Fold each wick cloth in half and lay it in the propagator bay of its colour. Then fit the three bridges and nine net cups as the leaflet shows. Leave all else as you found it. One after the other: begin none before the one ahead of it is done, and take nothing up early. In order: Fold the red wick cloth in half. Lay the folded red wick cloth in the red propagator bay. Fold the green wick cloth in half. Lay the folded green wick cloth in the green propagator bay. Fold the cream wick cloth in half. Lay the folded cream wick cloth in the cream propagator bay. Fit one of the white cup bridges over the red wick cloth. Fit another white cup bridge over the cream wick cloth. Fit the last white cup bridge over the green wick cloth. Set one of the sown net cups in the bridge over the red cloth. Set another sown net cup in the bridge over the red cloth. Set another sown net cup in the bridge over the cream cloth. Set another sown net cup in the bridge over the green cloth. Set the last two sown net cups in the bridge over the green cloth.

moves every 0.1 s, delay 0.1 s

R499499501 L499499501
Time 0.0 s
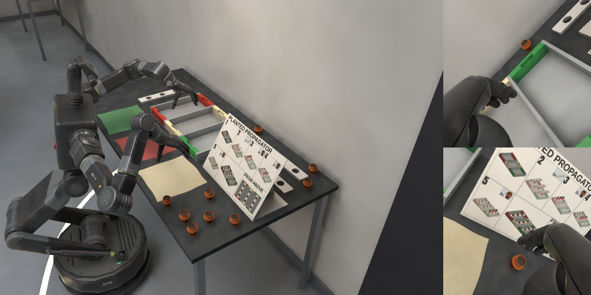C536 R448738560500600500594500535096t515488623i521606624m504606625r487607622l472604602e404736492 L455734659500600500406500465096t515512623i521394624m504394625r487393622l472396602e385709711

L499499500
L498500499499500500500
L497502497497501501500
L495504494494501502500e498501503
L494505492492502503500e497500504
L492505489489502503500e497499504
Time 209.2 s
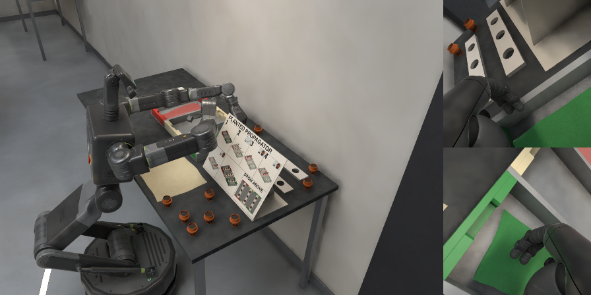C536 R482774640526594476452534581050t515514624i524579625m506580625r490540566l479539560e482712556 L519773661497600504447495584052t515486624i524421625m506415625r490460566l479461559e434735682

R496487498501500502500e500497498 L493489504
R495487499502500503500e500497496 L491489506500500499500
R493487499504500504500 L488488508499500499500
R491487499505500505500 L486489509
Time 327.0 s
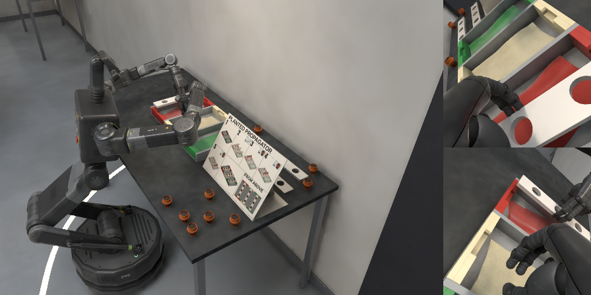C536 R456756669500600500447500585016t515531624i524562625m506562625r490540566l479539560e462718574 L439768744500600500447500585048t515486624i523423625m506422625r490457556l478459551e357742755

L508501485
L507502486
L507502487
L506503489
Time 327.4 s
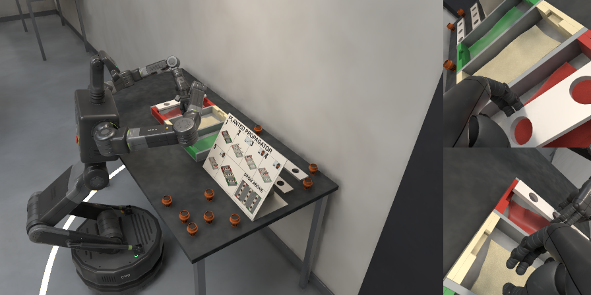C536 R456756669500600500447500585016t515531624i524562625m506562625r490540566l479539560e462718574 L443770738500600500447500585048t515486624i523423625m506422625r490457556l478459551e359743754

L504504491
L502504494
L500504497
L500503499
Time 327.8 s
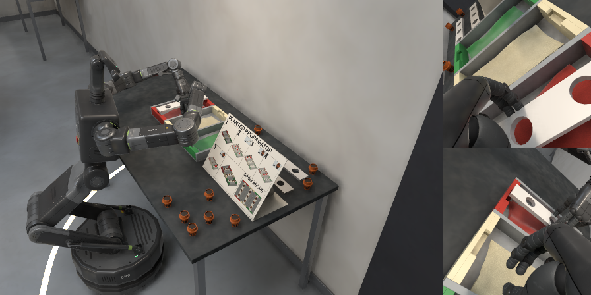C536 R456756669500600500447500585016t515531624i524562625m506562625r490540566l479539560e462718574 L444772736500600500447500585048t515486624i523423625m506422625r490457556l478459551e361745753

L499502499
hold
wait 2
L500499499
hold
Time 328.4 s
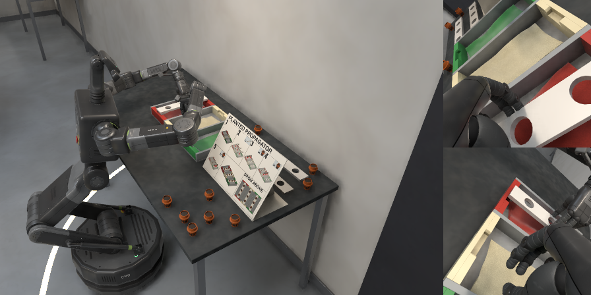C536 R456756669500600500447500585016t515531624i524562625m506562625r490540566l479539560e462718574 L444773736500600500447500585048t515486624i523423625m506422625r490457556l478459551e361745753

L500500498
L501500498
L501501498i500511499m499511498
L501501499
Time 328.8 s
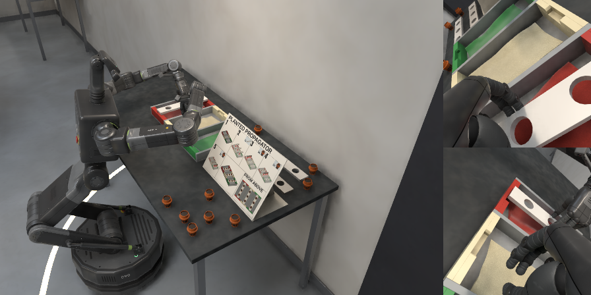C536 R456756669500600500447500585016t515531624i524562625m506562625r490540566l479539560e462718574 L445774735500600500447500585048t515486624i523423625m506422625r490457556l478459551e361745753

L500501499
L499501499
L499502498
L499502499
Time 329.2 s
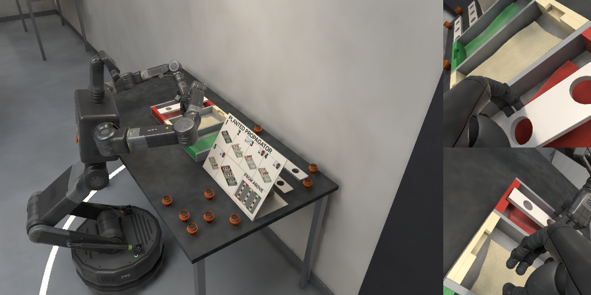C536 R456756669500600500447500585016t515531624i524562625m506562625r490540566l479539560e462718574 L445775735500600500447500585048t515486624i524423626m506422625r490457556l478459551e361746753

L500502499
L499501499
L499502499e500498501
L499502499
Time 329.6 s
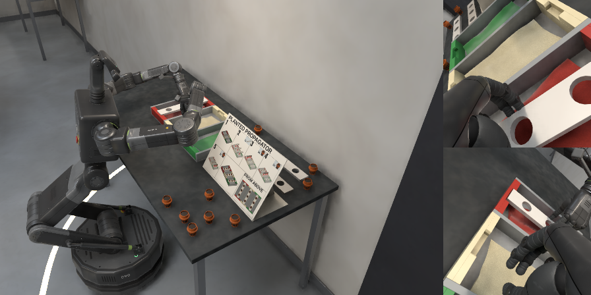C536 R456756669500600500447500585016t515531624i524562625m506562625r490540566l479539560e462718574 L445776735500600500447500585048t515486624i524423626m506422625r490457556l478459551e361746753

L500501499
L500500498
L499501498
hold
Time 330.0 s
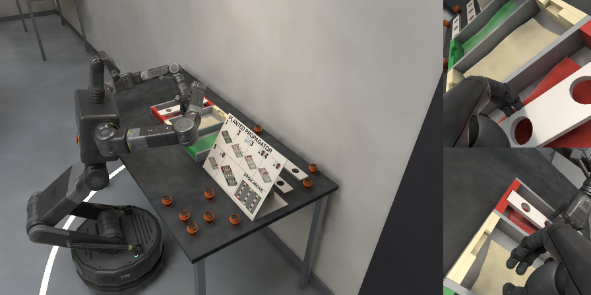C536 R456756669500600500447500585016t515531624i524562625m506562625r490540566l479539560e462718574 L445778735500600500447500585048t515486624i524423626m506422625r490457556l478459551e360746753

L499500499
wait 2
L500501499
L500503499
L499504499
L499504499
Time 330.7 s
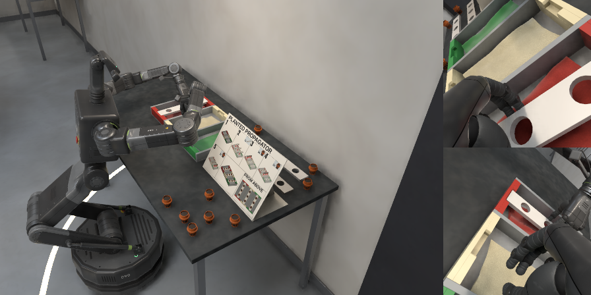C536 R456756669500600500447500585016t515531624i524562625m506562625r490540566l479539560e462718574 L445778735500600500447500585048t515486624i524423626m506423625r490457556l478459551e360746753

L499505499
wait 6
L499504499
hold
L499503499
hold
L499502499
hold
L499501499
hold
hold
hold
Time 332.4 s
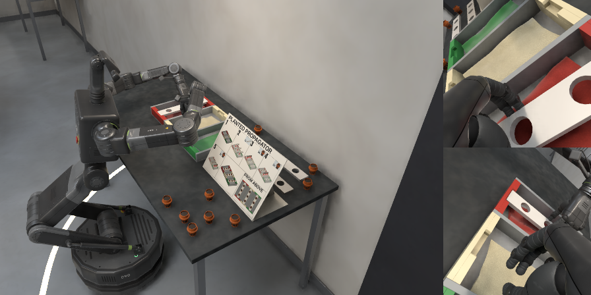C536 R456756669500600500447500585016t515531624i524562625m506562625r490540566l479539560e462718574 L445778735500600500447500585048t515486624i524423626m506423625r490457556l478459551e360746753

hold
L499500499
L499499499
hold
L499498499
L499497499
hold
L500496499
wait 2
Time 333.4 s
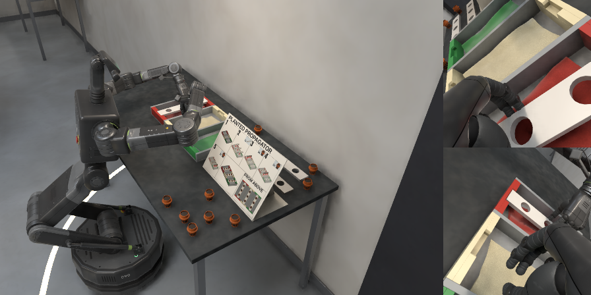C536 R456756669500600500447500585016t515531624i524562625m506562625r490540566l479539560e462718574 L445777736500600500447500585048t515486624i524423626m506423625r490457556l478459551e360746753

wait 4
L499496498t504468493i498517497m500516496
L499495498500499500500t504464491i498518496m500518495
L499494499t504463490i498520496m500519494
L499493499t503462489
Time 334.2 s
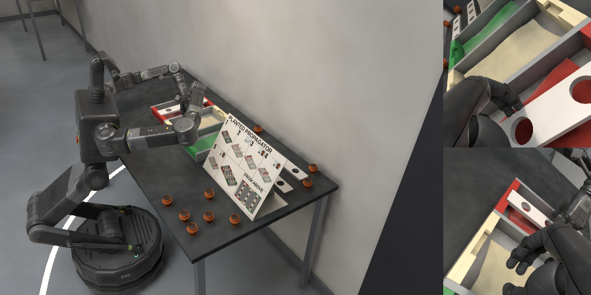C536 R456756669500600500447500585016t515531624i524562625m506562625r490540566l479539560e462718574 L445777735500600500446500584048t516486624i524423626m506423625r490457556l478459551e360746753

L499493499
L500494499m499519494
hold
L499498498
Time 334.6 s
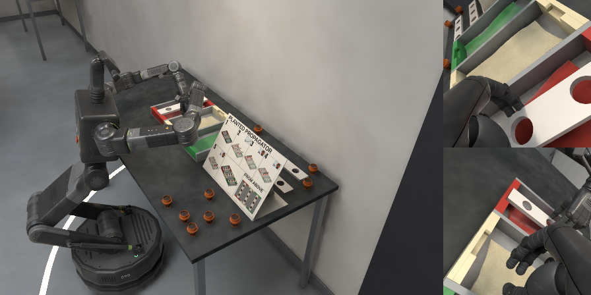C536 R456756669500600500447500585016t515531624i524562625m506562625r490540566l479539560e462718574 L445775735500600500446500584048t516486624i524423626m506423625r490457556l478459551e360745753

L499500498
L499502499
L499503499
L499503499
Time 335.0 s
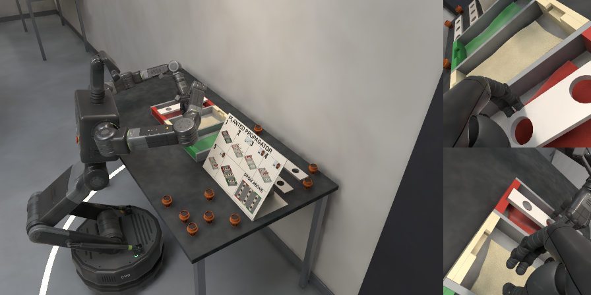C536 R456756669500600500447500585016t515531624i524562625m506562625r490540566l479539560e462718574 L445775735500600500446500584048t516486624i524423626m506423625r490457556l478459551e360745753

L500503499
L500502499
L500501498
L499500498
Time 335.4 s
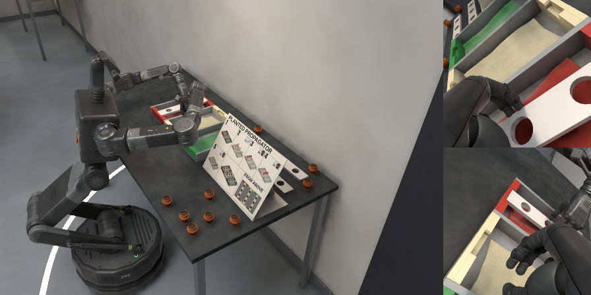C536 R456756669500600500447500585016t515531624i524562625m506562625r490540566l479539560e462718574 L445777735500600500446500584048t515486624i524423626m506423625r490457556l478459551e360746753

hold
L499499499
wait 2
L500500499
L500504499
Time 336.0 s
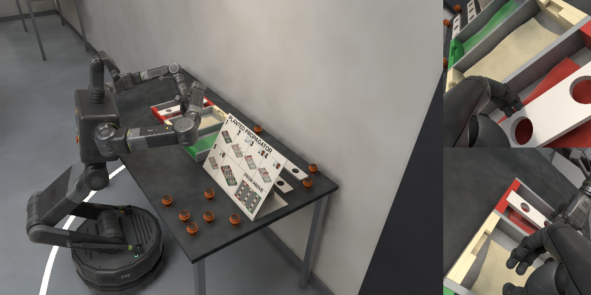C536 R456756669500600500447500585016t515531624i524562625m506562625r490540566l479539560e462718574 L445778735500600500446500584048t515486624i524423626m506423625r490457556l478459551e360746753

L499508498
L499510499
L499512499
L499514499
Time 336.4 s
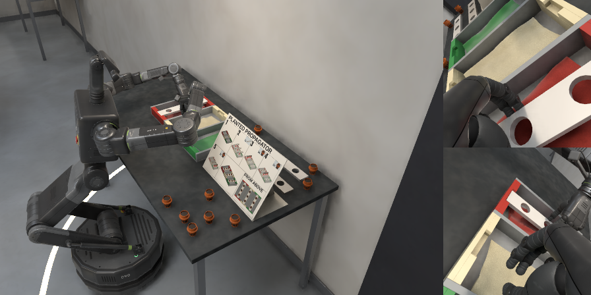C536 R456755669500600500447500585016t515531624i524562625m506562625r490540566l479539560e462718574 L445778735501600500446501584047t515486624i524424626m506424625r490457556l478459551e360747753

L499514499
L499514499500500502500
hold
hold
L499512500
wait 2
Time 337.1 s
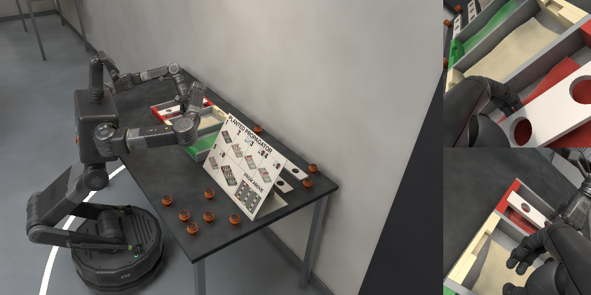C536 R456756669500600500447500585016t515531624i524562625m506562625r490540566l479539560e462718574 L445779735501600500446501584047t515487624i524425625m506425624r490457556l478459551e360747753

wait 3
L499510500
L499508500
L499506500
L499504500
L499503499
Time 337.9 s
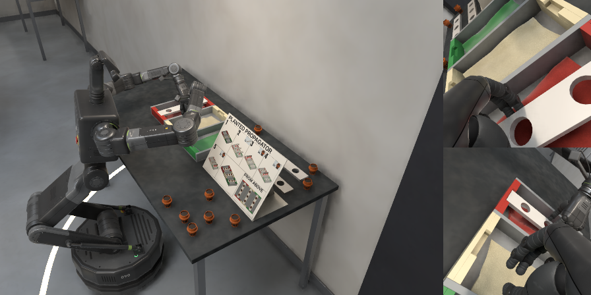C536 R456756669500600500447500585016t515531624i524562625m506562625r490540566l479539560e462718574 L445778735500600500446500584048t515487624i524425625m506424624r490457556l478459551e360747753

L499502499
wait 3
L499501499
hold
L499500499
L499499499
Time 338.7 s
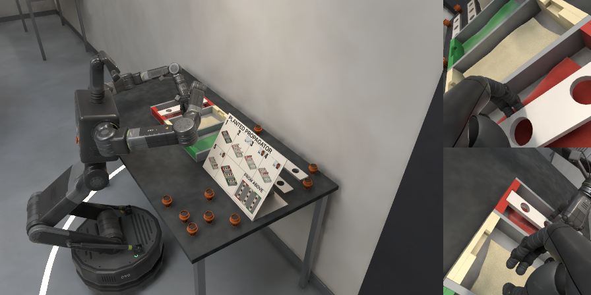C536 R456755669500600500447500585016t515531624i524562625m506562625r490540566l479539560e462718574 L445778735500600500446500584048t515487624i524424625m506424625r490457556l478459551e360747753

hold
L499498499
L499497499
L499496499
L499496499
L499496499
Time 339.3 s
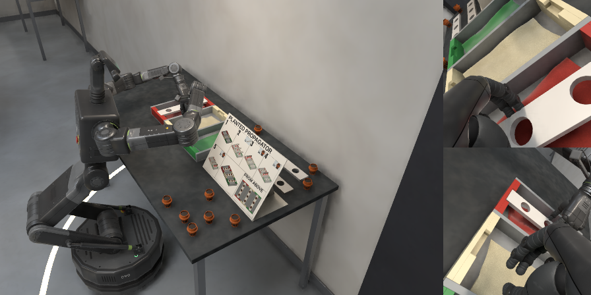C536 R456755669500600500447500585016t515531624i524562625m506562625r490540566l479539560e462718574 L445778735500600500446500584048t515487624i524424626m506424625r490457556l478459551e360747753

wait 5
L500499499
hold
L500500499
L499500499
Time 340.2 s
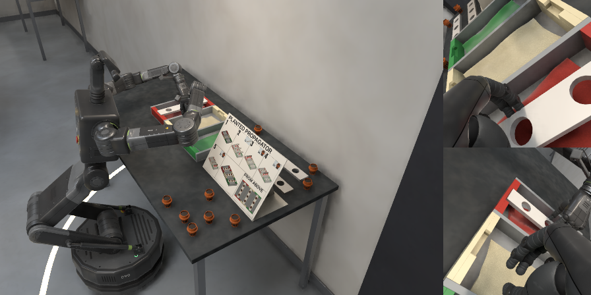C536 R456756669500600500447500585016t515531624i524562625m506562625r490540566l479539560e462718574 L445777735500600500446500584048t515487624i524424626m506424625r490457556l478459551e360747753

L499501499
hold
L500500499
L500500499
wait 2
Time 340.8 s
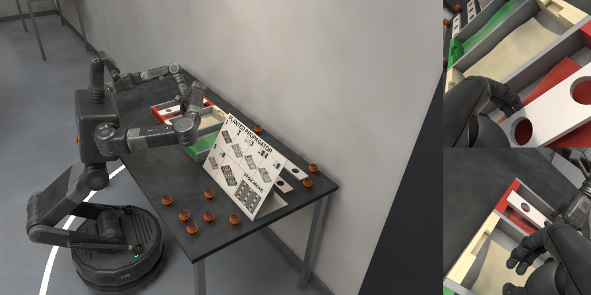C536 R456755669500600500447500585016t515531624i524562625m506562625r490540566l479539560e462718574 L445778735500600500446500584048t515487624i524424626m506424625r490457556l478459551e360747753

L499501499t501480497i499510498m500510497
Lt501500500i500501500m500501500
Lt500501500i500499500m500499500
L499500499t500501500i500498500m500498500
L499500499t500501500i500498500m500498500
Lt500502500i500497500m500497500
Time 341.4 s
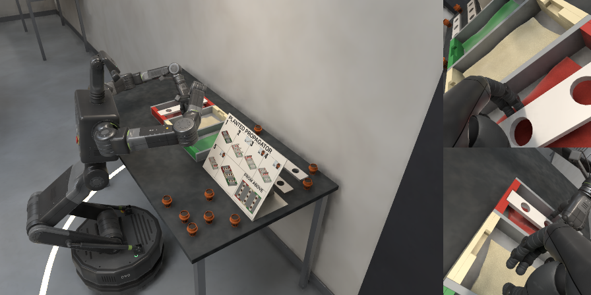C536 R456756669500600500447500585016t515531624i524562625m506562625r490540566l479539560e462718574 L445778735500600500446500584052t515490624i524422626m506422625r490457556l478459551e360747753

Lt500506500i500492500m500492500r500501504l500500502
Lt500508500i500488500m500488500l500501503
Lt500506500m500491500r500502507l501502506
Ll500501504
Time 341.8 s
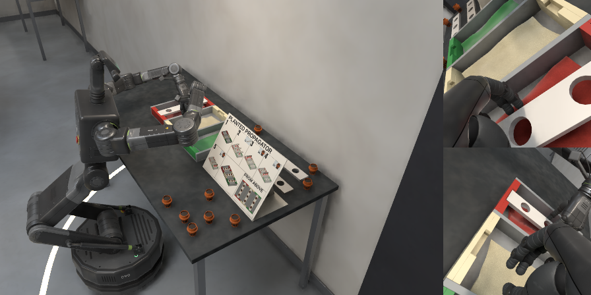C536 R456756669500600500447500585016t515531624i524562625m506562625r490540566l479539560e462718574 L445779735499600500446500584065t515495624i524415626m506415625r490458559l478459552e360747753

Li500499500r500500503
Lr500500502l500500502
Lt500499500r500500502
hold
Ll500500502
Lr500501501
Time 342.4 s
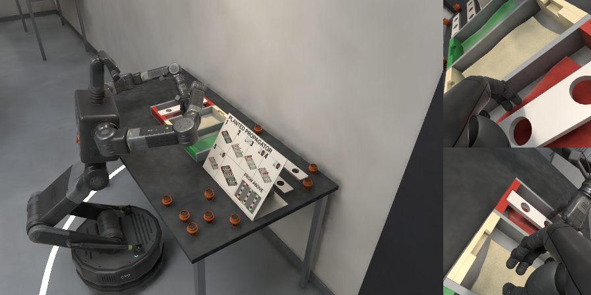C536 R456756669500600500447500585016t515531624i524562625m506562625r490540566l479539560e462718574 L445779735500600500446500584072t515497624i524410626m506410625r490459565l478461559e360747753

hold
Ll501500501
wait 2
L499497499
L499495499
L499492499
L500491498
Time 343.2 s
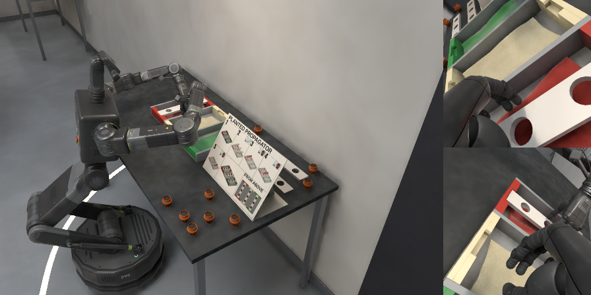C536 R456756669500600500447500585016t515531624i524562625m506562625r490540566l479539560e462718574 L445778735499600500446500584072t515497624i524410626m506410625r490460566l479461560e360747753

L500490498
L499489499
L499488499
L499488499
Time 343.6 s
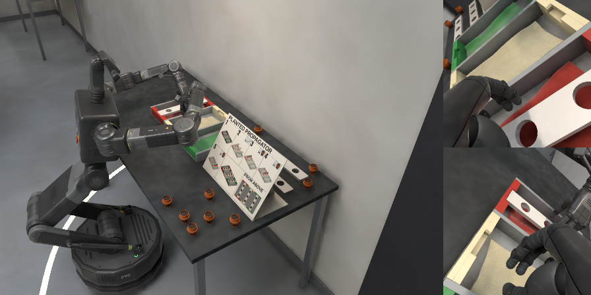C536 R456756669500600500447500585016t515531624i524562625m506562625r490540566l479539560e462718574 L445774735500600500446500584072t515497624i524410626m506410625r490460566l479461560e361746753

L498487498
L497485498
L496482498
L496480497
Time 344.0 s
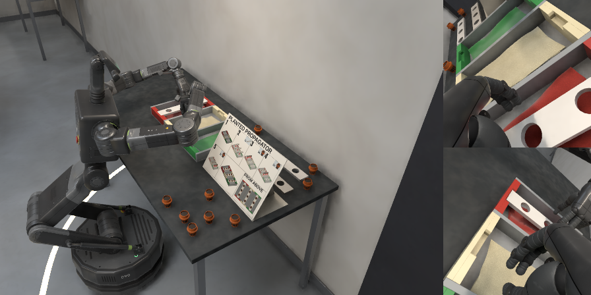C536 R456756669500600500447500585016t515531624i524562625m506562625r490540566l479539560e462718574 L444769735500600500446500584072t515497624i524410626m506410625r490460566l479461560e361744753

L496481497
L496482498
L497485498
L498489498
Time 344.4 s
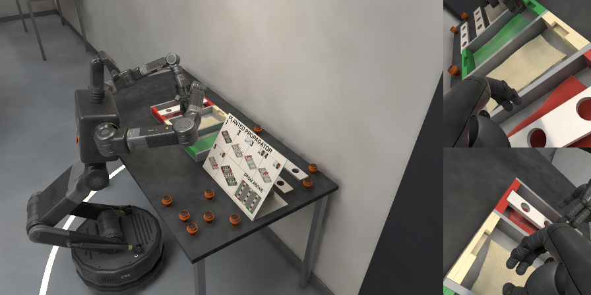C536 R456756669500600500447500585016t515531624i524562625m506562625r490540566l479539560e462718574 L443762735500600500446500584072t515497624i524410626m506410625r490460566l479461560e361742753

L498493498
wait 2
L500499499
hold
R499497498 L500497499
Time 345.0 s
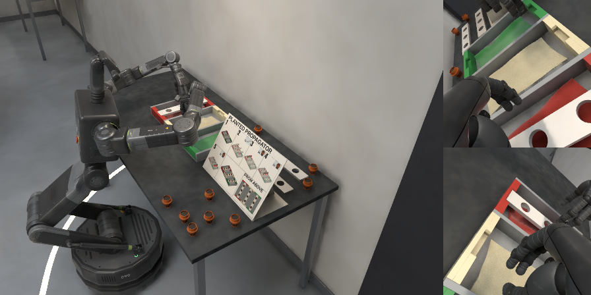C536 R456756669500600500447500585016t515531624i524562625m506562625r490540566l479539560e462718574 L442760734500600500446500584072t515497624i524410626m506410625r490460566l479461560e362741754

R499492498e499506503 L499492498e501496498
R499486498e497508505 L499486498500500499500e502493496
R498480499e495504506 L498480498e502488494
R498477499e493497507 L498476499e504485493
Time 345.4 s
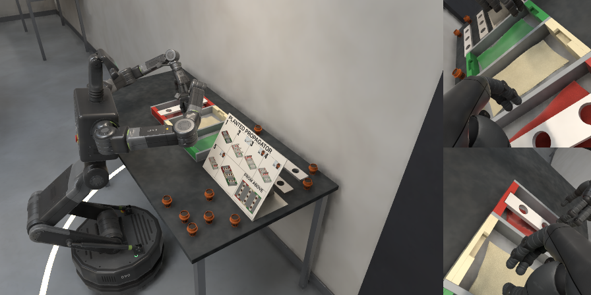C536 R456752669500600500447500585016t515531624i524562625m506562625r490540566l479539560e462719575 L443757734500600500446500584072t515497624i524410626m506410625r490460566l479461560e362739753

R499472499e492492508 L499471499e506481492
R500471499e492489507 L500471499e506480492
R500476499e492487506 L500476498e504481493
R499479499e493486505 L499478499e502481494
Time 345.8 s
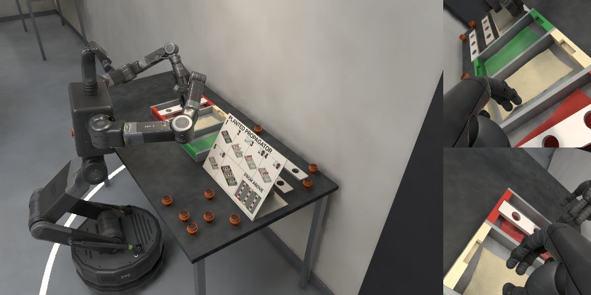C536 R455741669500600500447500585016t515531624i524562625m506562625r490540566l479539560e459716577 L442746734501600500446501584072t515497624i524410626m506410625r490460566l479461560e363732750

R500480498e493487504 L499479498e501481494
R499478499e493486504 L500477499e502480494
R500478499e493484504 L500478499e502480494
R499479499e493484504 L500479498e502480494
